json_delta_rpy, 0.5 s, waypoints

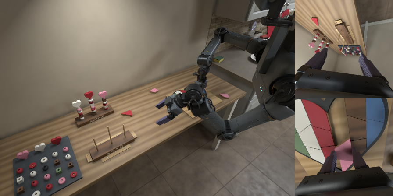R 378 -216 62, 0 1 -100, -64 -76 -1, 46. L 578 332 298, 70 11 -71, -27 95 -12, 94. Base. Camera 455 923 903, 23 -73 -64, -96 -29 -1

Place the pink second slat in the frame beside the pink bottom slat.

{"right": {"position": {"x": -2.0, "y": 0.9, "z": -15.8}, "grip": 0.41}, "left": {"position": {"x": 0.0, "y": 0.0, "z": 0.1}, "rotation": {"roll": -0.1, "pitch": 0.1, "yaw": -0.1}}, "base": {"forward": 0.3, "left": 0.3, "turn_left": 0.0}}
